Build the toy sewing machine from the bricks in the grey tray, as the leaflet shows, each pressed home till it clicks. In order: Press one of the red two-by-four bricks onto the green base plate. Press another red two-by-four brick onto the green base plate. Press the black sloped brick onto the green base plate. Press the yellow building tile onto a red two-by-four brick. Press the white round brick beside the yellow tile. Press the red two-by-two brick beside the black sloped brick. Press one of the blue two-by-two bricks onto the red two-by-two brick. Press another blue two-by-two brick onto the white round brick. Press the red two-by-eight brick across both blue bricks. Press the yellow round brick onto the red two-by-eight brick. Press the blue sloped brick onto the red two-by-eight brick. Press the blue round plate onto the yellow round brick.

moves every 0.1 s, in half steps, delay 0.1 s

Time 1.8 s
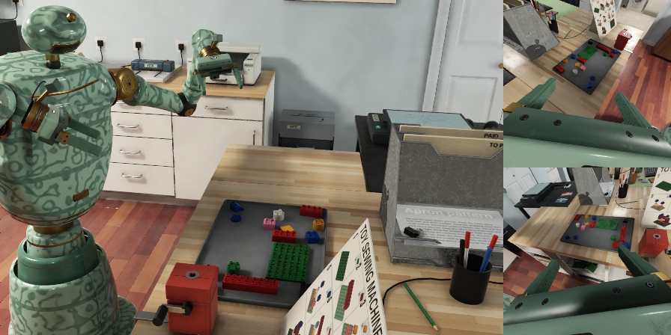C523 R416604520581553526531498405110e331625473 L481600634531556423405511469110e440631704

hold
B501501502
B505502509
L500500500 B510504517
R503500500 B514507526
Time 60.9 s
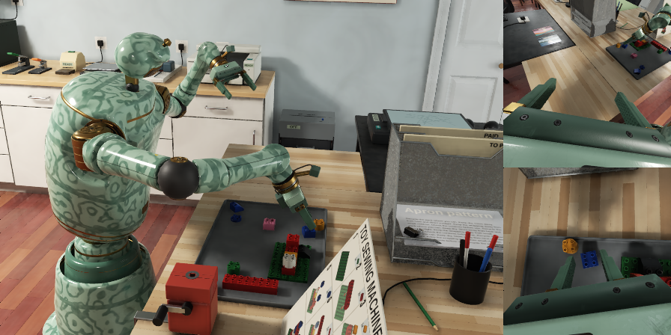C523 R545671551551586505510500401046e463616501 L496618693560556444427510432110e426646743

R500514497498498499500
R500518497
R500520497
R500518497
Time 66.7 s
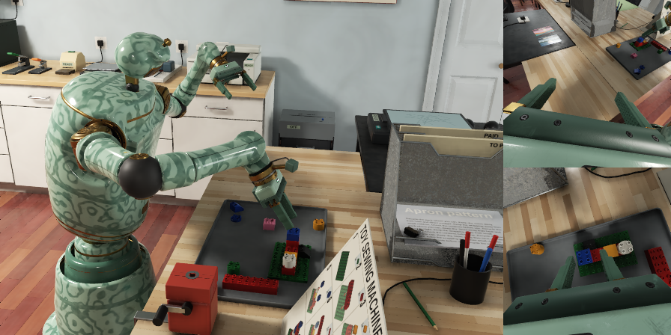C523 R529657525550585488477500403046e446608486 L496618693560556444427510432110e426646743

R421500435500536503500e440494469
R415508433500540503500e434496470
R412516434500540503500
R414528435500540503500
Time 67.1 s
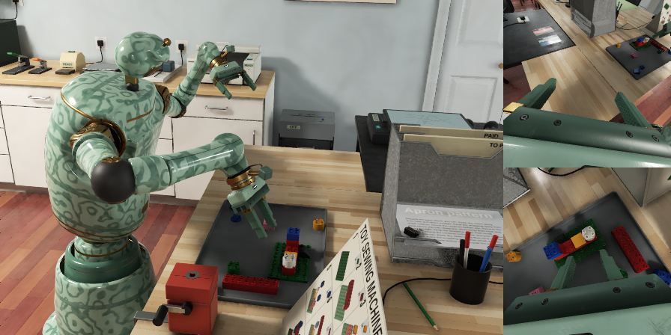C523 R512657512545586476452500412046e434607480 L496618693560556443427510432110e425646743

R414536432500540503500
R414538432500540503500
R412536434502540501500
R415536436502540501500
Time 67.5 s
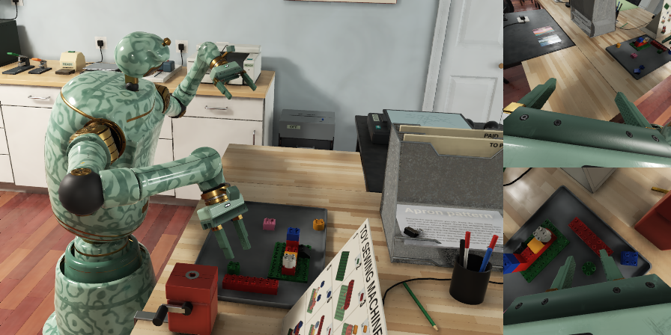C523 R492665496534587464427501432046e415613473 L496618693560556443427510432110e425646743

R420534440502536501500
R440526456500526503500
R460516473500518503500
R482508488
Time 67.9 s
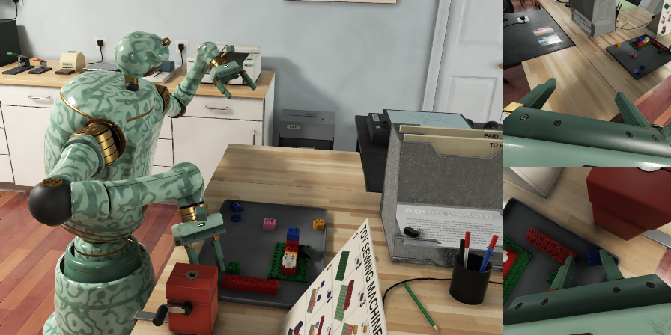C523 R480671487526588459415500447046e405617472 L496618693560556444427510432110e425646743

R494502495500504500500
hold
hold
hold
hold
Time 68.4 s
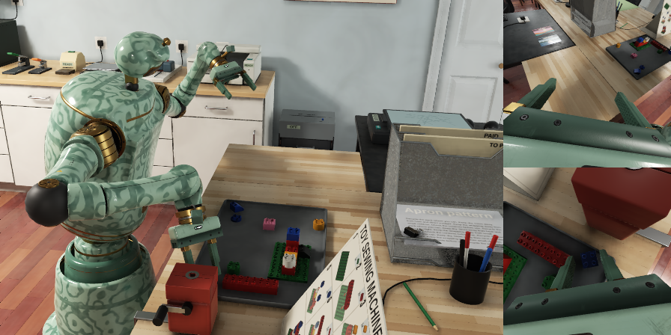C523 R479671486525588459414500449046e403617472 L496618693560556444427510432110e425646743

R499506502
R496514505
R496520505
R495520503
R496518502
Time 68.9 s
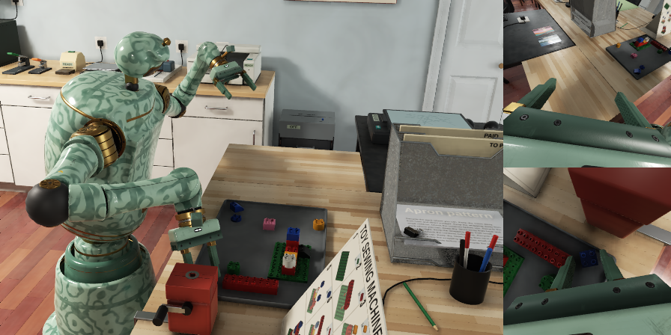C523 R478674486525588458414500449046e403618472 L496618693560556444427510432110e425646743

R499514502
R500510500
hold
hold
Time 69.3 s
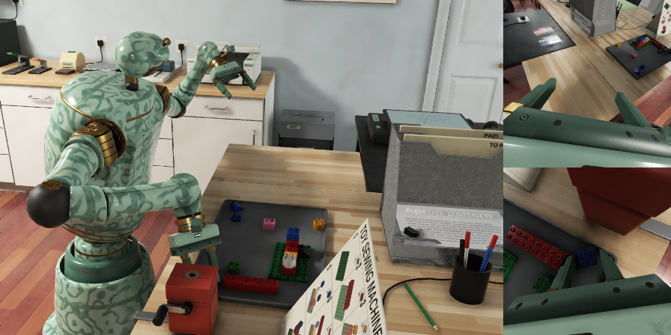C523 R478677486525588459414500449046e403618472 L496618693560556444427510432110e425646743

R500500500500500500460
R500500500499500502460
R500500500499500502469
hold
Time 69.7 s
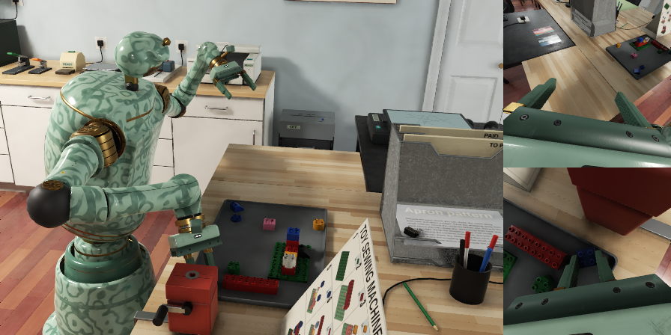C523 R478678486524588458414500449030e404618472 L496618693560556444427510432110e425646743

hold
hold
R500488500
R502474501500498500500
R516452505498490499500
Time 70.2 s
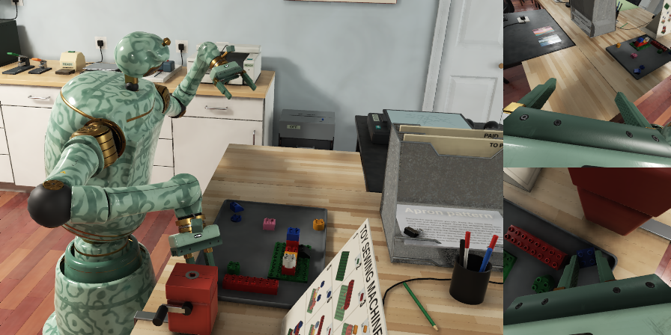C523 R478677486524588458414499449030e404618472 L496618693560556444427510432110e425646743

R532438511498482499500
R554436519500474500500
R569444523500466500500
R577464526500462500500
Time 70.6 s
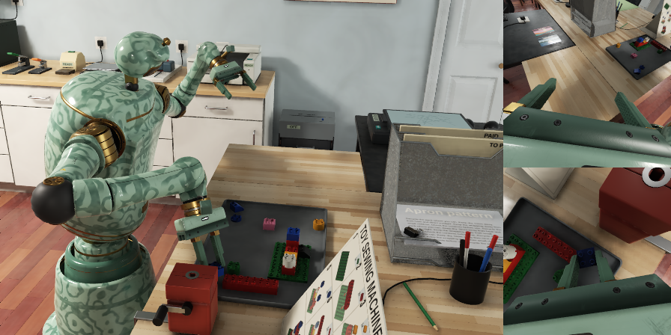C523 R485665489529587461421499439030e407616472 L496618693560556444427511432110e425646743

R578484528501460498500e549480506
R578496528501460498500
R577498529501460498500
R577498529500460500500
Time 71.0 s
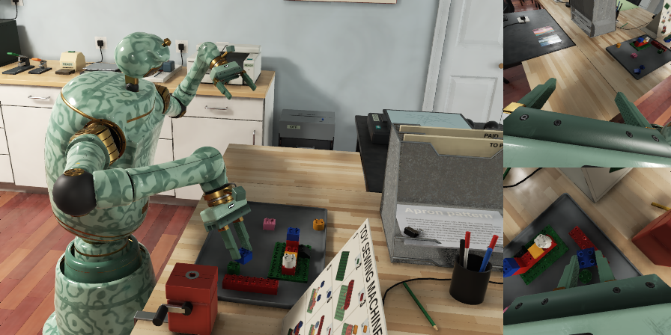C523 R501661495538588471441499419030e418612474 L496618693560556444427510432110e426646743

R577498529498460499500
R575500528500462497500
R571500527501464498500
R559502522501468498500
